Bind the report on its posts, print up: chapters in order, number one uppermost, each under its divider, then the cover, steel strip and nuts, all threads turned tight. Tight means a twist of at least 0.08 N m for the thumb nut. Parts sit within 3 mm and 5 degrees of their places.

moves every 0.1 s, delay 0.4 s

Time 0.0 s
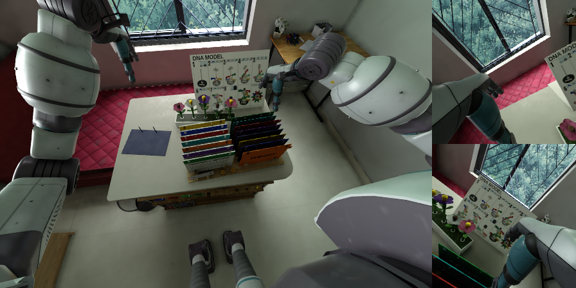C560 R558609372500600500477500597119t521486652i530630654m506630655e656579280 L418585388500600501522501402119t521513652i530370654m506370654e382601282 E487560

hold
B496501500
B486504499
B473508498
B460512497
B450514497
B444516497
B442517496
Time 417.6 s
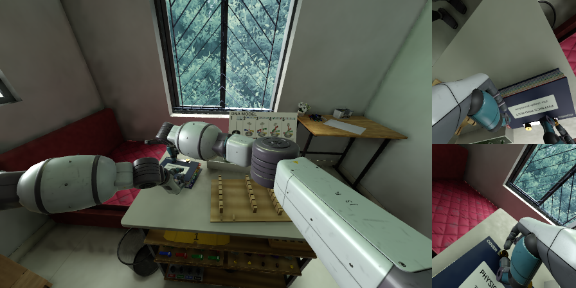C532 R441629417502600500485500599010t524537633i527580636m509554586e540562327 L459623380526524594482406530000t522457653i524428655m509446593e352556282 E500532

Rt501508495i502491495m500500498
R500501501500501500500t502516492i503484491m500499496
R500501501500503501500t502517492i503484491
R499500501500509501500t502513495i503487494m500500496
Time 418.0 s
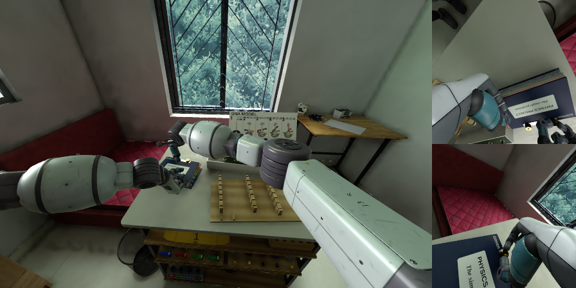C532 R441629417500600500451500587005t524539634i526576636m509554592e547564327 L459623380526524594482406530000t522457653i524427655m509446593e352556282 E500532

R500500501500516500500t502509497i502490496m500500496 Li498482503
R500501500500525499500t502509497m500500496
R499501500500531500500t502511495i501489494m500500496e480494500
R499501501501528500500t503513494i502487493m500500496
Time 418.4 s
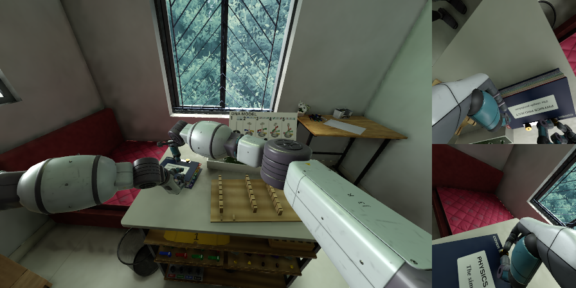C532 R442629417500600500454500589003t524541632i527575635m509553589e548564327 L459623380526525594482406530000t522457653i524428655m509446593e352556282 E500532

R500501501501520499500t504515493i502486492m500500496
R500501501500511499500t505516493i503484492m500501497
R500501501t505518492i503483491
Rt505517492i503484491m500502499
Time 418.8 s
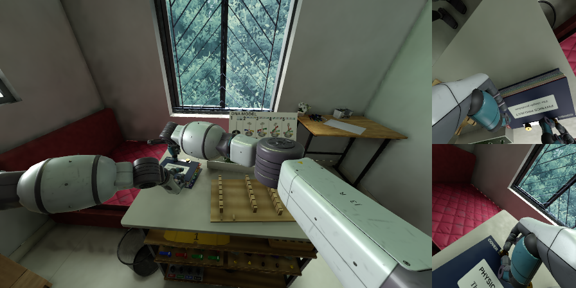C532 R441629417499600500490500600002t522541632i527574635m509554583e543563327 L459623380526524594482406530000t522457653i524427655m509446593e352556282 E500532

Rt506516492i503485491m500501499
R500501501500504500500t506514493i503487492m500501499
R500501500500514500500t505513494i502487493
R500501500500524499500t504509496i502492496
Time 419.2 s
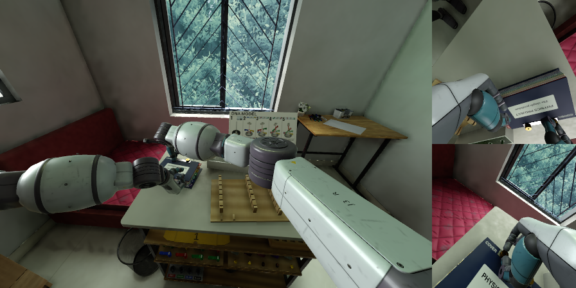C532 R442629417499600500504500600002t521541633i527574635m509555580e538562327 L459623380526524594482406530000t522457653i524427655m509446593e352556282 E500532

R499501500500528499500t500502499i500498499e465496493 Li498484502
R499501500500525499500t500499500i500501500
R499502500500515499500
R500503500500502500500t501499500i500501500
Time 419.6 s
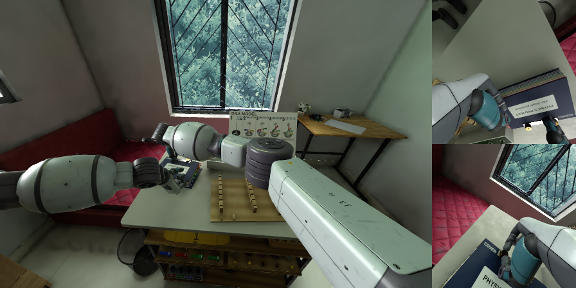C532 R442629416499600500517500598003t522541633i527574635m509556579e536562326 L459623380526524594482406530000t522457653i524427655m509446593e352556282 E500532

R500502502500489500500t501499500i500501500
R500502502499477499500t500496500i499503500
R500502503499464500500e541500508 Li498483503
R500502503499457501500t500498500i500502500
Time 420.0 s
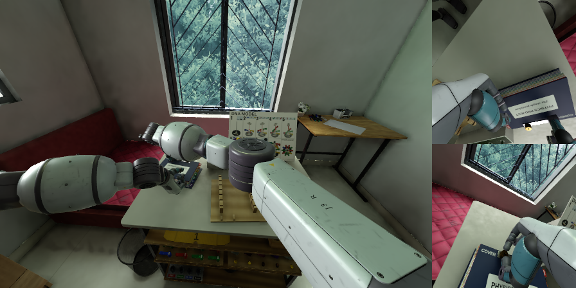C532 R442629416500600500544500590005t521540633i527576635m509556579e524562324 L460623380526524594481406530000t522457653i524427655m509446593e352556282 E500532

R501501503499456501500t502500500i500501500m500499506e540501505
R500502502500461501500t503502500i500497500m500498514
R499501503500470502500t502505500i500495500
R499502502499481502500i501495500 Li498485502
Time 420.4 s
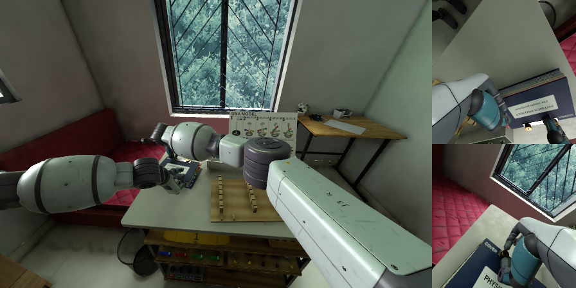C532 R442629417501600500505500600010t521537633i526578635m509556579e534562326 L460623380526524594481406530000t522457653i524427655m509446593e352556282 E500532

R500501502499491501500t500500501i500501500
Rt501504498i501495497
R500502501500501500500t502512494i503486493m500500497
R500502501500504500500t503520490i504480489m500499496
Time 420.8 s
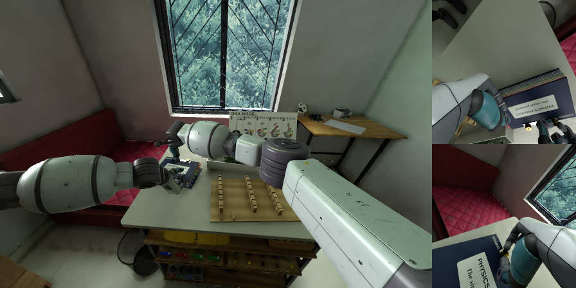C532 R441629417501600500455500589005t524539633i526576636m509554592e547563327 L459623380526524594482406530000t522457653i524426656m509446593e352556282 E500532

R500501501500509501500m500500496
R500501500500516500500t503521490i504479489m500500496e495495500
R500501500500525500500i504480489m500500496
R500501500500531500500t505520490m500500496
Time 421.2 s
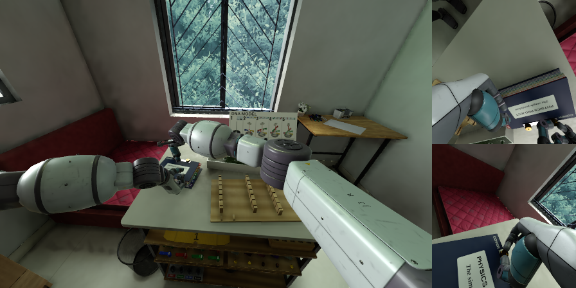C532 R442629417500600500452500588003t524541632i527574635m509554591e548564327 L459623380526524594482406530000t522457653i524427655m509446593e352556282 E500532

R500501500500528499500t506518491i504482490m500500496 Li499485501
R499501500500520499500t507516492i503484491m500500496e480496499
R499501500500511499500t507514493i500486492m500500496
Rt506513494i498488493m500501497
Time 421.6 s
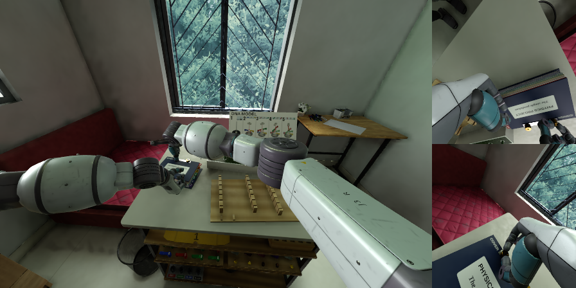C532 R442629417499600500479500598002t521541633i527574636m509554585e545563327 L459623380526525594482406530000t522457653i524427655m509446593e352556282 E500532

R499502501t507511495i500489494 Li498483503
Ri502490495m500502499
R499502501500504500500t506510495i501491495 Li498482504
R498502501500514500500
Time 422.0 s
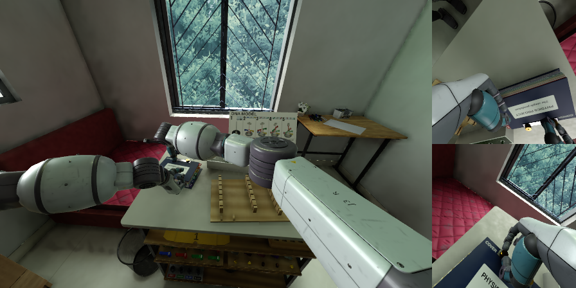C532 R442629416500600500504500600002t520541633i528573635m509554580e538562327 L459623380526525593482406530000t522457653i524429654m509446593e352556282 E500532

R498502500500523500500t504507497i501494497
R497502499500527500500t501502500i501499500
R498502500500525499500t500500501i501500500m500499500e465497493 Li498484502
R499503500500515499500t500499500i500501500
